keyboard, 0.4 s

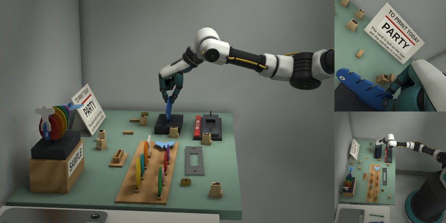R 8 430 1733, -6 99 12, -99 -7 12, 0, tips 16 39 124, 16 53 126, 6 44 65, -10 42 58, -22 41 53. Base. Camera 1326, 0 26 96, 100 0 0

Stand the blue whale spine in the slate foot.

> f1 thumb -2 -9 2 index -1 9 3
